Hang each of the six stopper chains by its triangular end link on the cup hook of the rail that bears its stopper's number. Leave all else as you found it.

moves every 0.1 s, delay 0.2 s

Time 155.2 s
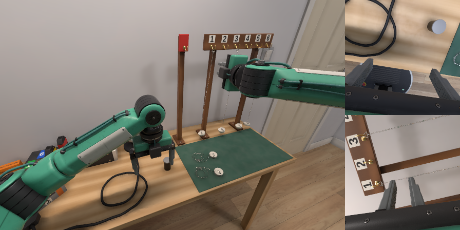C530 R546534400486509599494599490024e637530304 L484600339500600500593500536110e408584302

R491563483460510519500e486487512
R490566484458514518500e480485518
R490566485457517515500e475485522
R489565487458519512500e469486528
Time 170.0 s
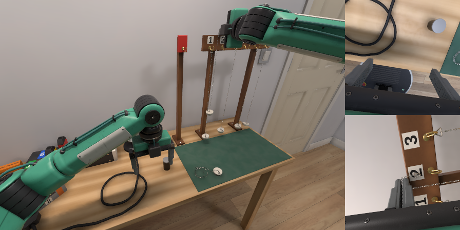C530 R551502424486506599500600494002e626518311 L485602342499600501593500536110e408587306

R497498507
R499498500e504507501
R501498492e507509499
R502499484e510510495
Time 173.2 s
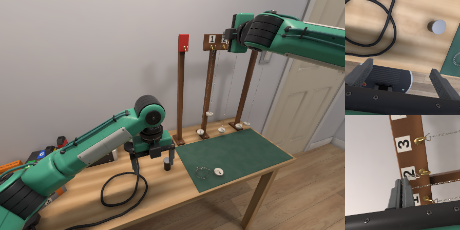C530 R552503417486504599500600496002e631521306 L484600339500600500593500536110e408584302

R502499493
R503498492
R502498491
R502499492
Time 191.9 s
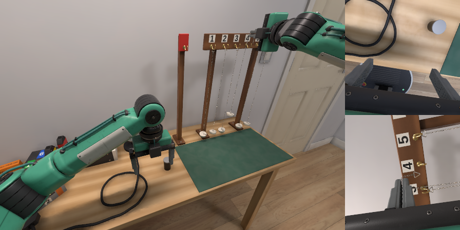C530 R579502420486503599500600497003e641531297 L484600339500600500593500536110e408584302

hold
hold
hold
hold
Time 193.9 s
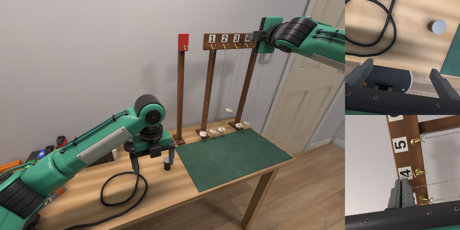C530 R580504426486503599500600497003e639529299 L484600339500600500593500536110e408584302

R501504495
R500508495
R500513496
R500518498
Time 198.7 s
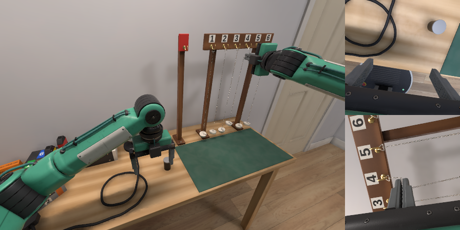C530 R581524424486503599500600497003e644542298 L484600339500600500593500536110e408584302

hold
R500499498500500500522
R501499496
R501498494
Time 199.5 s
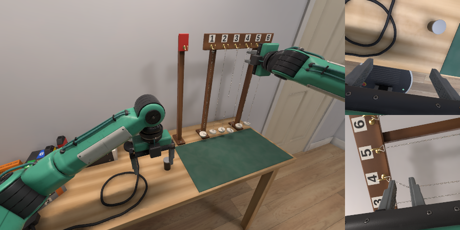C530 R582524423486503599500600497025e645544297 L484600339500600500593500536110e408584302

R522519459500500500534e509581484
R524523455e501588482
R526524453e495584477
R524523454
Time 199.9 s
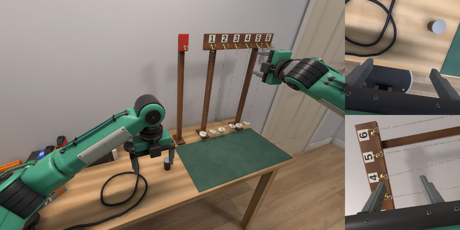C530 R588529410487503599500600497075e650568292 L484600339500600500593500536110e408584302

R522521458
R517516468
R512511479
R506505489
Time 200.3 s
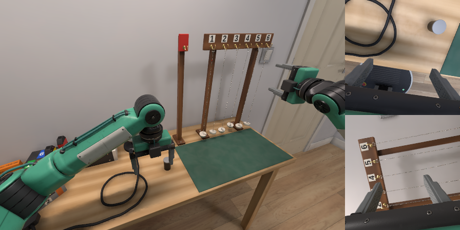C530 R598540391486503599500600497080e646600281 L484600339500600500593500536110e408584302

hold
hold
hold
hold
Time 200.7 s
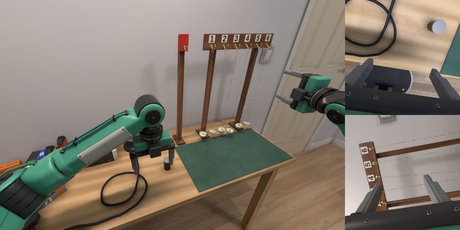C530 R602543386486503599500600497080e644607277 L484600339500600500593500536110e408584302

hold
hold
hold
hold
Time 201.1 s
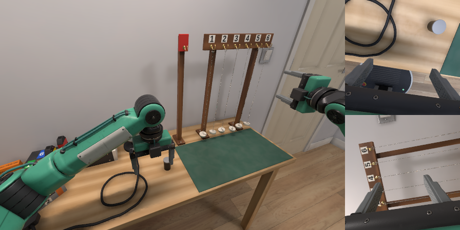C530 R602543386486503599500600497080e644607277 L484600339500600500593500536110e408584302

hold
hold
hold
hold
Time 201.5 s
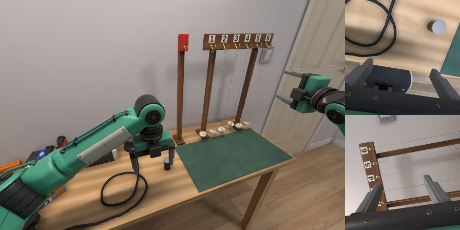C530 R602543386486503599500600497080e644607277 L484600339500600500593500536110e408584302

hold
hold
hold
hold
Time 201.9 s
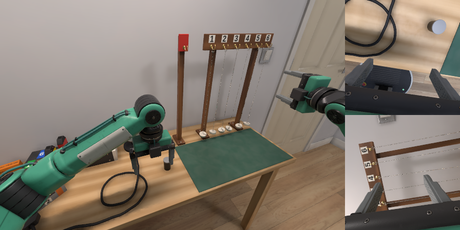C530 R602543386486503599500600497080e644607277 L484600339500600500593500536110e408584302

hold
hold
hold
hold
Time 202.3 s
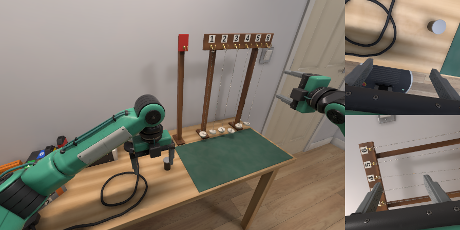C530 R602543386486503599500600497080e644607277 L484600339500600500593500536110e408584302

hold
hold
hold
hold
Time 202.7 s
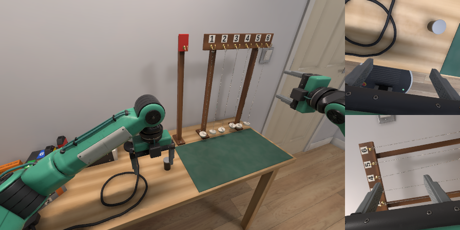C530 R602543386486503599500600497080e644607277 L484600339500600500593500536110e408584302

hold
hold
hold
hold
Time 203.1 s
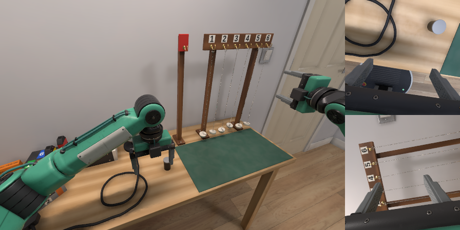C530 R602543386486503599500600497080e644607277 L484600339500600500593500536110e408584302

hold
hold
hold
hold
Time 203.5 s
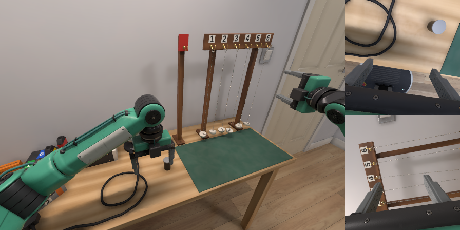C530 R602543386486503599500600497080e644607277 L484600339500600500593500536110e408584302

hold
hold
hold
hold
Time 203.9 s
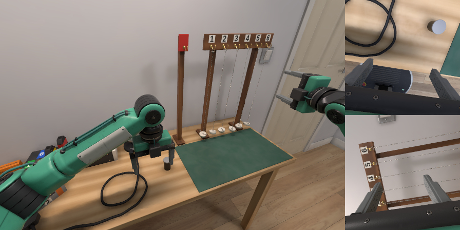C530 R602543386486503599500600497080e644607277 L484600339500600500593500536110e408584302

hold
hold
hold
hold
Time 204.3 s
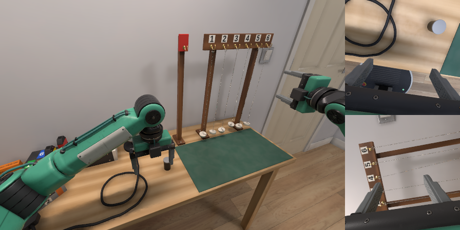C530 R602543386486503599500600497080e644607277 L484600339500600500593500536110e408584302

hold
hold
hold
hold
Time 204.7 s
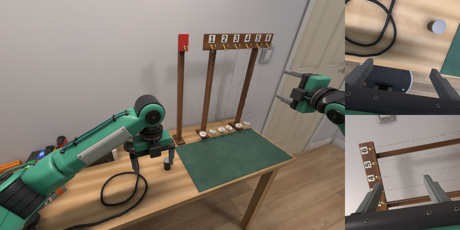C530 R602543386486503599500600497080e644607277 L484600339500600500593500536110e408584302

hold
hold
hold
hold
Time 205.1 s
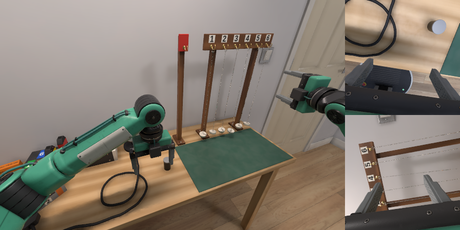C530 R602543386486503599500600497080e644607277 L484600339500600500593500536110e408584302

hold
hold
hold
hold
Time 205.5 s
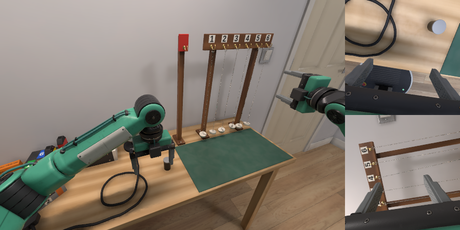C530 R602543386486503599500600497080e644607277 L484600339500600500593500536110e408584302

hold
hold
hold
hold
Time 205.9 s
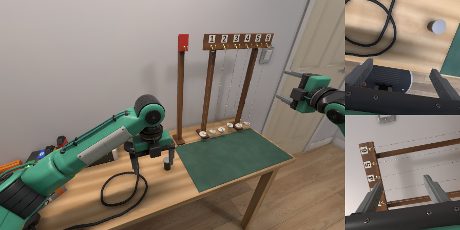C530 R602543386486503599500600497080e644607277 L484600339500600500593500536110e408584302

hold
hold
hold
hold
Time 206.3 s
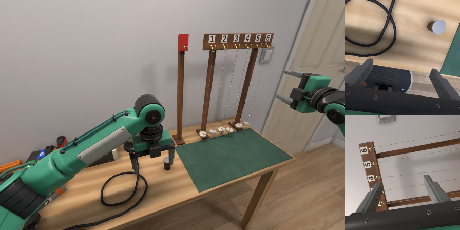C530 R602543386486503599500600497080e644607277 L484600339500600500593500536110e408584302

hold
hold
hold
hold
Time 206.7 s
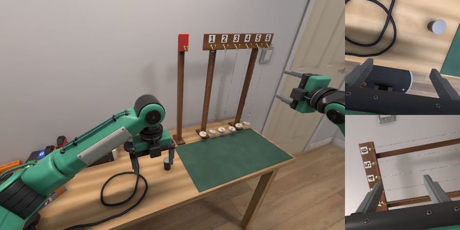C530 R602543386486503599500600497080e644607277 L484600339500600500593500536110e408584302

hold
hold
hold
hold
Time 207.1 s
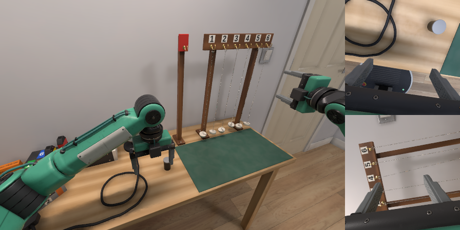C530 R602543386486503599500600497080e644607277 L484600339500600500593500536110e408584302

hold
hold
hold
hold
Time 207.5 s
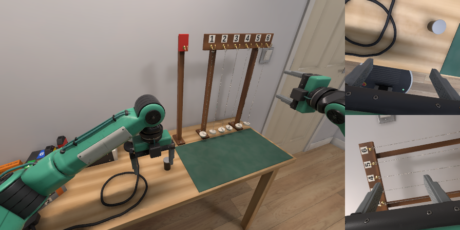C530 R602543386486503599500600497080e644607277 L484600339500600500593500536110e408584302

hold
hold
hold
hold
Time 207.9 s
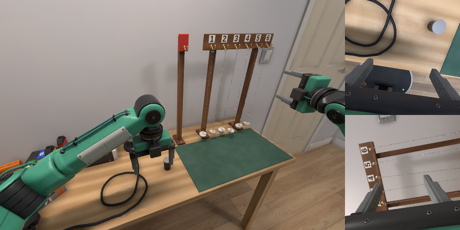C530 R602543386486503599500600497080e644607277 L484600339500600500593500536110e408584302

hold
hold
hold
hold
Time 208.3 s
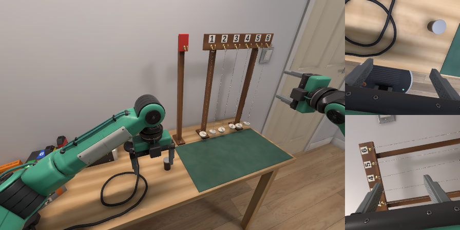C530 R602543386486503599500600497080e644607277 L484600339500600500593500536110e408584302

hold
hold
hold
hold
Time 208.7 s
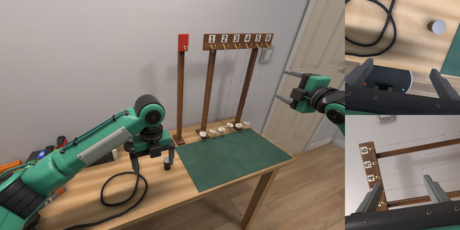C530 R602543386486503599500600497080e644607277 L484600339500600500593500536110e408584302

hold
hold
hold
hold
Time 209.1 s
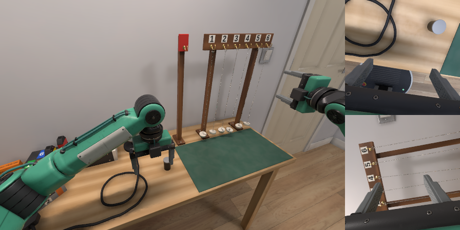C530 R602543386486503599500600497080e644607277 L484600339500600500593500536110e408584302

hold
hold
hold
hold
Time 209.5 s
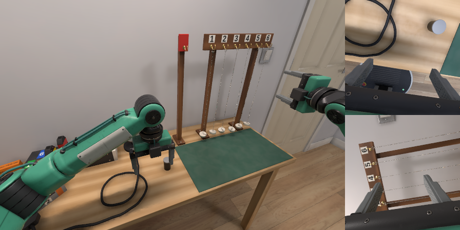C530 R602543386486503599500600497080e644607277 L484600339500600500593500536110e408584302

hold
hold
hold
hold
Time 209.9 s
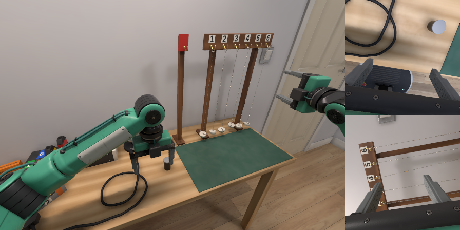C530 R602543386486503599500600497080e644607277 L484600339500600500593500536110e408584302

hold
hold
hold
hold
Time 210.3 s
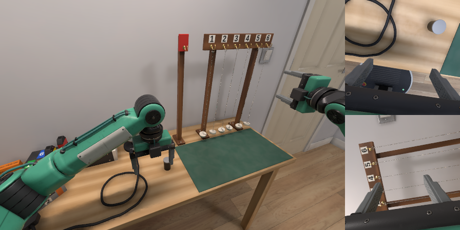C530 R602543386486503599500600497080e644607277 L484600339500600500593500536110e408584302

hold
hold
hold
hold
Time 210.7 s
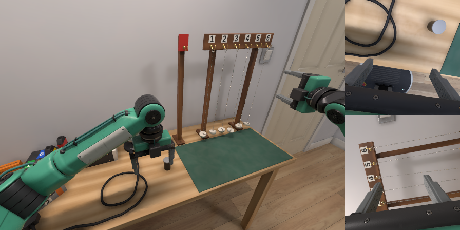C530 R602543386486503599500600497080e644607277 L484600339500600500593500536110e408584302

hold
hold
hold
hold
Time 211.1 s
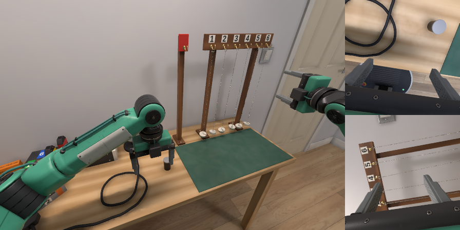C530 R602543386486503599500600497080e644607277 L484600339500600500593500536110e408584302

hold
hold
hold
hold
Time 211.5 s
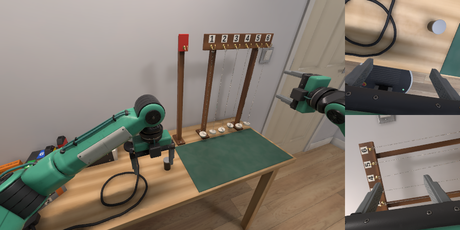C530 R602543386486503599500600497080e644607277 L484600339500600500593500536110e408584302

hold
hold
hold
hold
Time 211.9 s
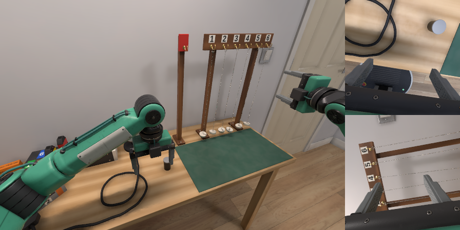C530 R602543386486503599500600497080e644607277 L484600339500600500593500536110e408584302

hold
hold
hold
hold
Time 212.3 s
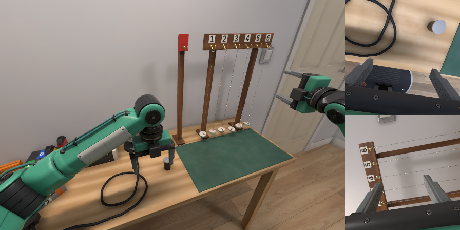C530 R602543386486503599500600497080e644607277 L484600339500600500593500536110e408584302

hold
hold
hold
hold
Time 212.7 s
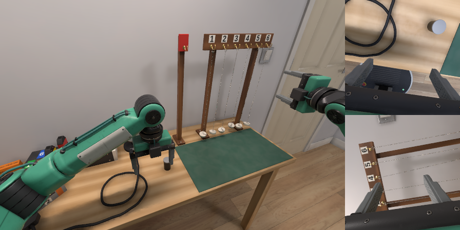C530 R602543386486503599500600497080e644607277 L484600339500600500593500536110e408584302

hold
hold
hold
hold
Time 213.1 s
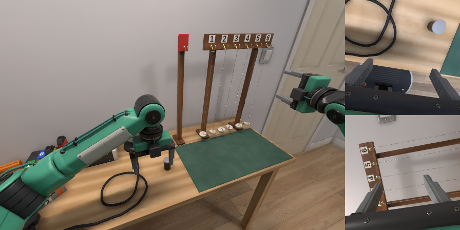C530 R602543386486503599500600497080e644607277 L484600339500600500593500536110e408584302

hold
hold
hold
hold
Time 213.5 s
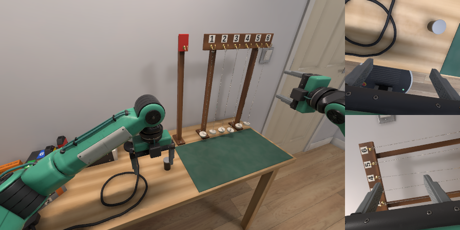C530 R602543386486503599500600497080e644607277 L484600339500600500593500536110e408584302

hold
hold
hold
hold
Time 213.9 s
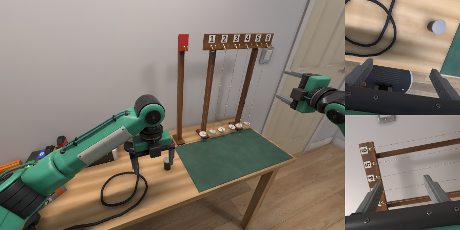C530 R602543386486503599500600497080e644607277 L484600339500600500593500536110e408584302

hold
hold
hold
hold
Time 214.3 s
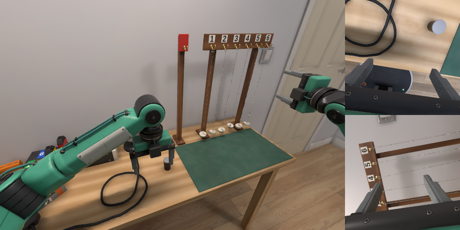C530 R602543386486503599500600497080e644607277 L484600339500600500593500536110e408584302

hold
hold
hold
hold
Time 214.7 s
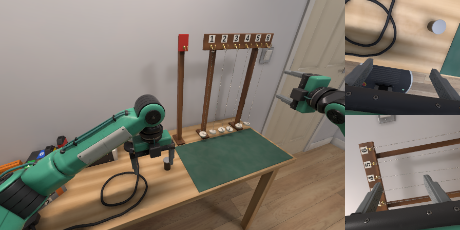C530 R602543386486503599500600497080e644607277 L484600339500600500593500536110e408584302

hold
hold
hold
hold
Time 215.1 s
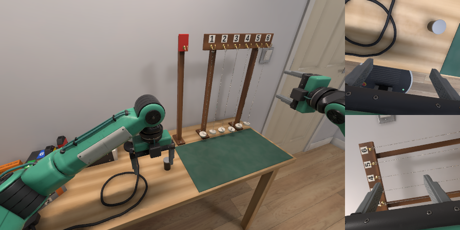C530 R602543386486503599500600497080e644607277 L484600339500600500593500536110e408584302

hold
hold
hold
hold
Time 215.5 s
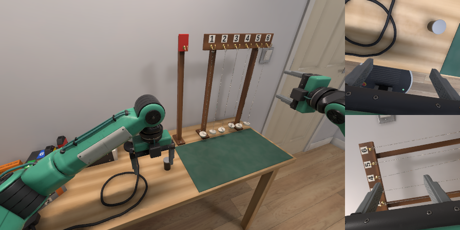C530 R602543386486503599500600497080e644607277 L484600339500600500593500536110e408584302

hold
hold
hold
hold
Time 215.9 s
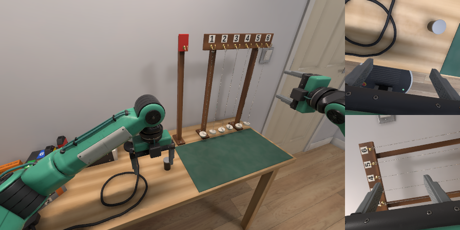C530 R602543386486503599500600497080e644607277 L484600339500600500593500536110e408584302

hold
hold
hold
hold
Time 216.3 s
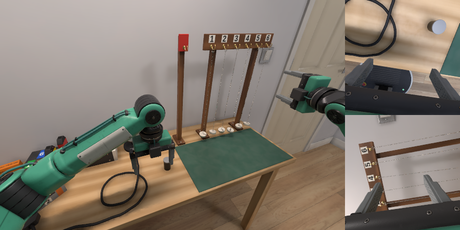C530 R602543386486503599500600497080e644607277 L484600339500600500593500536110e408584302

hold
hold
hold
hold
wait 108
done
